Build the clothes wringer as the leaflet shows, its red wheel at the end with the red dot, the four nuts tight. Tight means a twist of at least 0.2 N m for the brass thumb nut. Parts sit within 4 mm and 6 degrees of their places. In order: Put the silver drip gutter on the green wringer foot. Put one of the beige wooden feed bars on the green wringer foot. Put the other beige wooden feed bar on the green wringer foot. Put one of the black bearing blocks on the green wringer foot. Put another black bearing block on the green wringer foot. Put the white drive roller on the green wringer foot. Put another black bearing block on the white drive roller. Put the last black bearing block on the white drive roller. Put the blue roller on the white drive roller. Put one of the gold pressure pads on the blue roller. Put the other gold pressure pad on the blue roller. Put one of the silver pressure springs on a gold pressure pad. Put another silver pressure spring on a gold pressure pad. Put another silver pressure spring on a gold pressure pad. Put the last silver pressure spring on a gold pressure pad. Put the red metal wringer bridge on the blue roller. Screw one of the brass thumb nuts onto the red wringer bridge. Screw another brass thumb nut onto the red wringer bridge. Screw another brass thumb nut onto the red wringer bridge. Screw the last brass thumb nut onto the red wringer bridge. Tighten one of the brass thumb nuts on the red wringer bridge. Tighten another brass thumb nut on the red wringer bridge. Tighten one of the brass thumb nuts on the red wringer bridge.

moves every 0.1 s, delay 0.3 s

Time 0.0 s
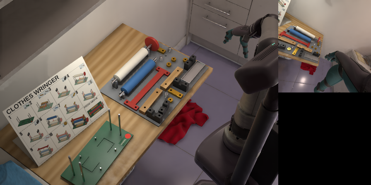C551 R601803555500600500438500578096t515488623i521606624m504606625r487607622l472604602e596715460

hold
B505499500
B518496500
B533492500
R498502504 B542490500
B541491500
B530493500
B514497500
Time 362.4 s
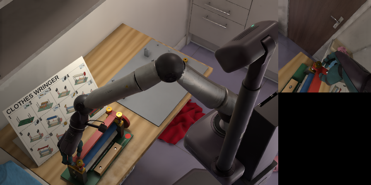C551 R435840441500600500446500416025t515526624i523567625m506566625r490540566l479539560e522743472

hold
R498499495
R494499488
R500499484
R514500483
R526499482
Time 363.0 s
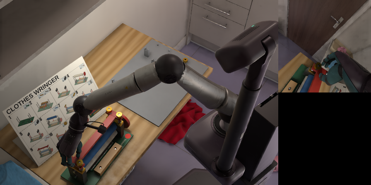C551 R434840440500600500446500416025t515526624i523567625m506567625r490540566l479539560e522743471

R531499479e515484496
R534499486t505501501
R536499503t509506500
R521499519t507508500
R497499526t501502500
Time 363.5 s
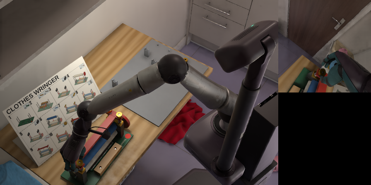C551 R439840434500600500446500416032t509519624i523567625m506567625r490540566l479539560e525741469

R478499525t499500500
R467500528
R466500518m499493498
R470500497m499492498
R486500480i499492499m500498500e490512489
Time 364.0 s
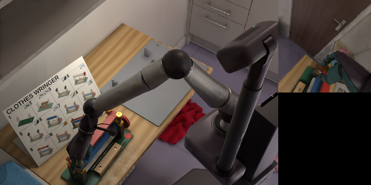C551 R444839437500600500447500415028t516527625i523567625m507573627r490540566l479539560e527738471

R507499473
R523498475m500501500
R530498477i500501500m500501500
R534499486i500501500
R536499503t507506499
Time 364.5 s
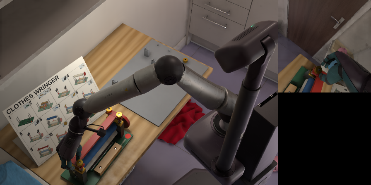C551 R435840436500600500446500416025t513526624i524567625m506566625r490540566l479539560e522743470

R520499519t505508499
R497499526t501502500
R477499525t499500500e485513510
R467500528
R466500518m499493498
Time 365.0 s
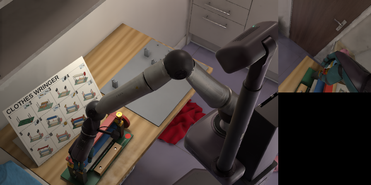C551 R446840435500600500446500416026t516527624i524567625m506567625r490540566l479539560e529737470

R470500497m499492498
R486500479i498491499m500498500
R507499473i499496499m500501500
R523499476i500499500
R530499477i500501500m500501500
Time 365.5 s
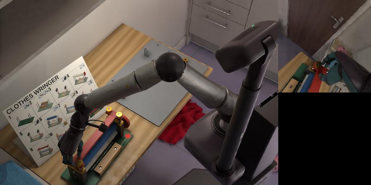C551 R434840441500600500446500416025t515527624i524569626m506566625r490540566l479539560e523742472

R529499483t505501500
R523499495t509505500e510490504
R511499507t509509500
R497499517t502503500
R491499515t499500500
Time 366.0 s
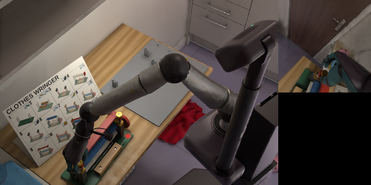C551 R441840432500600500446500416030t512522625i524567625m506567625r490540566l479539560e526739468

R490499510
R493499505
hold
hold
R501499500
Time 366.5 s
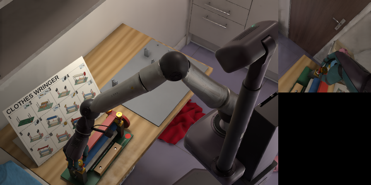C551 R440839437500600500446500416026t515526624i524567625m506568625r490540566l479539560e526739470

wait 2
Rt500498500i500503500m500502500
hold
Ri500502500m500502500
Rt500499500
R502496500
R502485501
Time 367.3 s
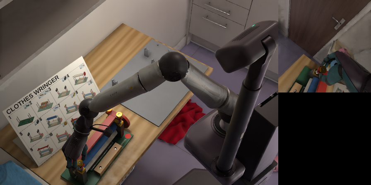C551 R439840437500600500446500416029t515525624i524569625m506569625r490540566l479539560e525740471

R504471503
R511458510500502500500
R521452520500505500500
R533459533500507500500
R543472542500508500500e545470515
R548487549500509500500e544474517
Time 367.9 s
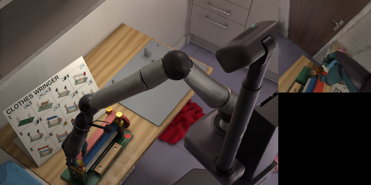C551 R440833438500600500446500416031t515524624i524570625m506570625r490540566l479539560e529737470

R551498551500509499500e541478517
R552506551500509499500
R552512551500509499500
R552515551501510500500
R551516552501510500500
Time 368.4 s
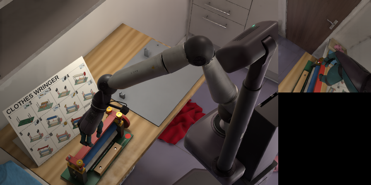C551 R456822454500600500437500423031t515524624i524570625m506570625r490540566l479539560e546725475

R550516552501510500500
R550516553500511499500
R549516553500511499500
R549515554500511500500
R548516554500511500500
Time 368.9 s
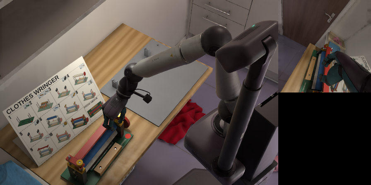C551 R474827473500600500428500431031t515524624i524570625m506570625r490540566l479539560e559719480

R547516555500511500500
R546516556500511500500
R544516557500511500500
R544516558500511499500
R543516558500511499500
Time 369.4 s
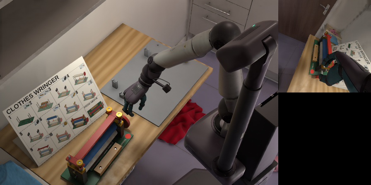C551 R495834497500600500417500444031t515524624i524570625m506570625r490540566l479539560e566718483

R542516559501511499500
R541516559501511500500
R539516560501511500500
R539516561500511500500
R537516562500511500500
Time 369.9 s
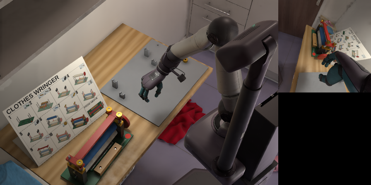C551 R512841520500600500409500457031t515524624i524570625m506570625r490540566l479539560e565720491

R537517562500511500500
R535516562500510500500
R534516563501510500500
R533516564501510500500e501524544
R532516564501511500500
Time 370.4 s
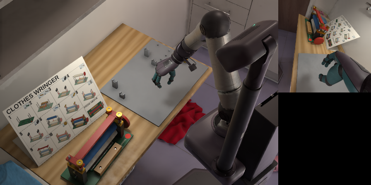C551 R527848545500600500404500472031t515524624i524570625m506570625r490540566l479539560e561725505

R532516564500511500500
R531516564500510500500
R531516564500509500500
R531516564501509500500
R530516562501509500500
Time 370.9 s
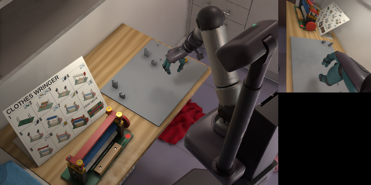C551 R540854571500600500401500486031t515524624i524570625m506570625r490540566l479539560e560735523

R528516557501509500500
R524516549501507500500
R520516541501506500500
R514516529
R510515519
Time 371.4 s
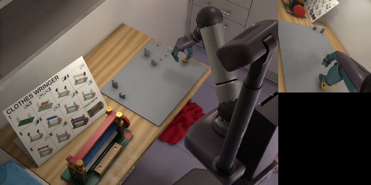C551 R552861597500600500400500499031t515524624i524570625m506570625r490540566l479539560e564749539

R505512510
R503509504500501500500
R501506500
R500504499
hold
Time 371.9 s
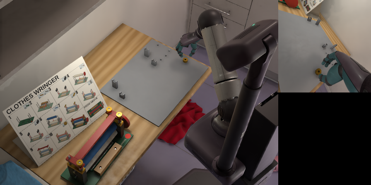C551 R558867609500600500400500504031t515524624i524570625m506570625r490540566l479539560e567759547

hold
R500500499
hold
hold
hold
hold
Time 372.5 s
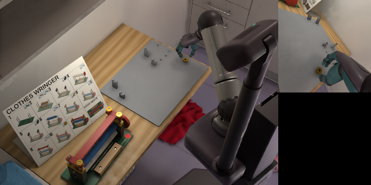C551 R558869609500600500400500505031t515524624i524570625m506570625r490540566l479539560e567761548

hold
hold
R499499499
R499499498
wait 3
R500501499
R500508499
R499516499
R499521499e503512507
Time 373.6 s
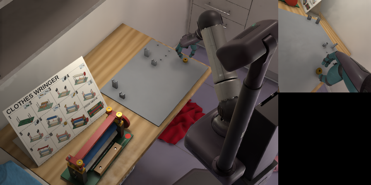C551 R558869609500600500400500505031t515524624i524570625m506570625r490540566l479539560e567760548

R500521499
R501514499
hold
hold
R500500499
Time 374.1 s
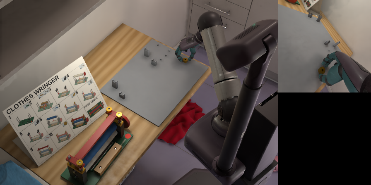C551 R557876609500600500400500505031t515524624i524570625m506570625r490540566l479539560e567764550

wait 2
Rt500505500i500495500m500495500
hold
Rt500505500i500495500m500495500
Rt500504500i500495500m500495500
Rt500499500i500498500m500498500
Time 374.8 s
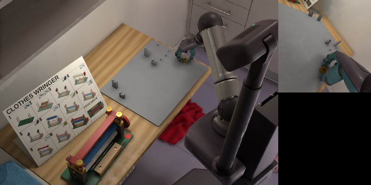C551 R557877609500600500400500505026t515526624i524567625m506567625r490540566l479539560e568765550

Rt501515495i499493498m500493497r500500499l500500499
Rt503531487i498487495m499487493r500500497l500500497
Rt505540480i497482492m499482490l501500497
Ri497482492m499481490r500500497
R500498499t504538481i497480492m499480490r500500497l501501498
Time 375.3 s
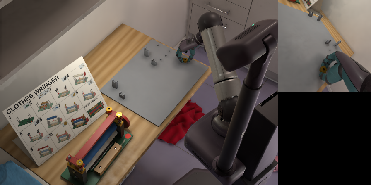C551 R557877609500600500400500505018t515530624i524563625m507563625r490540565l479539559e568765550

R500491498l500500498
R499479497t504537482i497481493m498481491r500500497l500500498
R493467490501498500500t504534484i497484494m498482492r500500497l500500498
R484457479501496500500t503531486i498485494m499484493l500501498
R474456466500493500500t502529488i499485495m501485494r500501497l500501498
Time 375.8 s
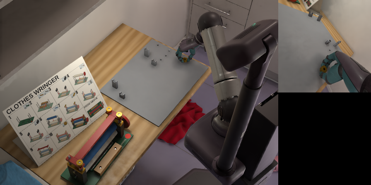C551 R557876609500600500400500505016t516532624i524562625m507563625r490540561l479540555e568765550

R466460455500492500500t502527489i498486495m501486494l500501498
R461468448500491500500t502526490i498487496m500486494
R458475445500491500500t502524491i498488496m499487494r499501499l500501499
R456479443499490500500t502523491i498489496e486468462
R456481442499490500500t502522492m500488495r499502499e489471462
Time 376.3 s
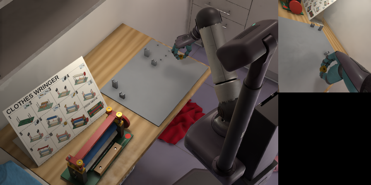C551 R549861598500600501400500498016t515532624i524562625m506563625r491541557l478541552e563751541

R456482442499490500500
R456482442500490500500t502525491i498488496m500487494
R456482442500489500500
R456482442500489500500t502526490
R457482442500489500500
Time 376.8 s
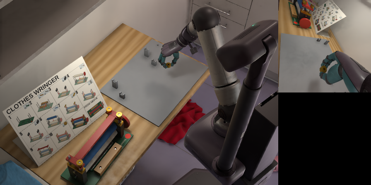C551 R533853578500600500401500486016t515531624i524562625m506563625r490543556l478542551e557738525

R457482442499489500500
R457482442499489500500t502525490
R456482442499489500500
R456482442500489500500
R457482443500489500500
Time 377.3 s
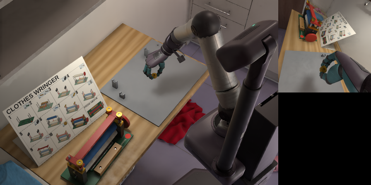C551 R513846552500600500405500470016t515531624i524562625m507563625r490543556l478542551e554729509

R457482443500489501500
R457482443500489501500
R457482443500489501500
R457481442500489500500
R457481442499489500500
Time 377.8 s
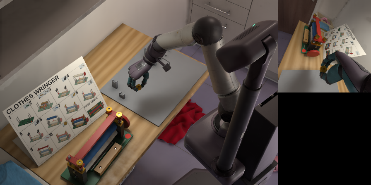C551 R495839529500600500411500455016t515531624i524562625m507563625r490543556l478542551e554724496

R457481442500489500500
R457482443499489501500
R457482442500489501500
R457482443500489501500
R457481442500489500500e484506488
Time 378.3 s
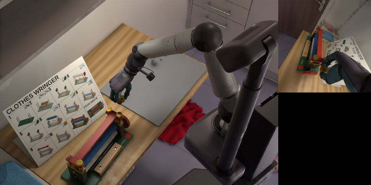C551 R477832506501600500419501442016t515531624i524562625m507563625r490543556l478542551e552723487

R457482442500489500500
R457482443500490500500
R457482443500490501500
R457482442499490501500
R457484442499490501500
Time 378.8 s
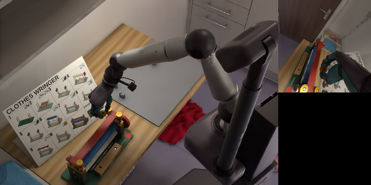C551 R458825483501600500429501430016t515531624i524562625m507563625r490543556l478542551e547725482

R457487442499491501500
R458495443500491500500
R460504446500492500500
R466516454500493501500
R475525465500494501500e470529491
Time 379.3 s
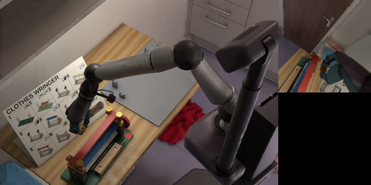C551 R442819463500600500438500422016t515531624i524562625m507563625r490543556l478542551e536731475

R485529477e477523496
R493527488
R497522495
R500515498
R501510500
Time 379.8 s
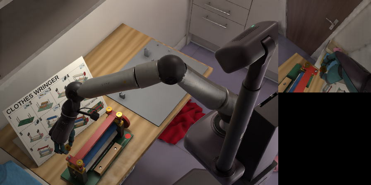C551 R428827445501600500446501416016t515531624i524562625m507563625r490543556l478542551e523742469

R501505500
R502502500
R502501500
hold
hold
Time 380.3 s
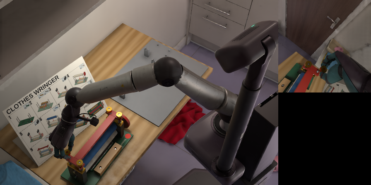C551 R428832444500600500446500416016t515531624i524562625m507563625r490543556l478542551e521745469

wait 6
R503499500
hold
hold
hold
hold
R502500500
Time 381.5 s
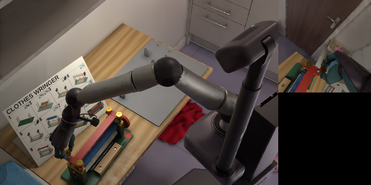C551 R428833444500600500446500416016t515531624i524562625m507563625r490543556l478542551e521745470

R502502500t503525491m499486494
R503504501499500500500
R503505501
R503506501
R502506500499500500500
R502506500
R502506500
